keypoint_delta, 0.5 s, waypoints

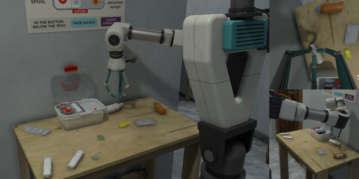R -62 478 1216, 5 98 22, -19 22 -96, 20, tips 0 -16 199, 14 9 199, -14 9 200. Base. Camera 558, 1 35 94, 100 -3 0

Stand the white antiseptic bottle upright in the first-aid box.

R519509524517500493482497522t500500500i501500500m500500500 B500500500
